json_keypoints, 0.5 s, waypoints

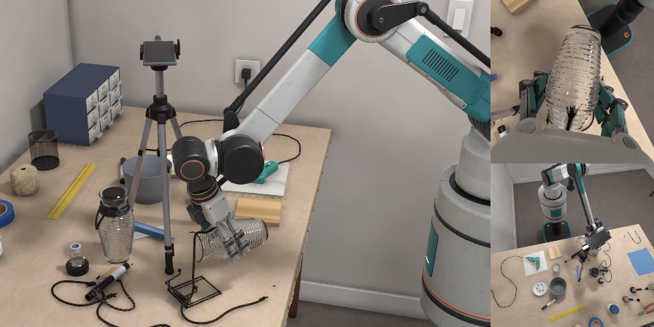R 600 202 109, -25 -27 -93, -74 68 0, 83. Camera 300 1512 1017, 17 -87 -47, -98 -21 3
{"arm": {"points": [629.4, 234.4, 220.8, 637.7, 167.4, 109.0, 561.7, 237.5, 109.1]}}

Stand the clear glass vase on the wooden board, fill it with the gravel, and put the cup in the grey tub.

{"arm": {"points": [622.0, 225.3, 220.5, 632.8, 151.4, 115.5, 566.5, 216.6, 104.5]}}
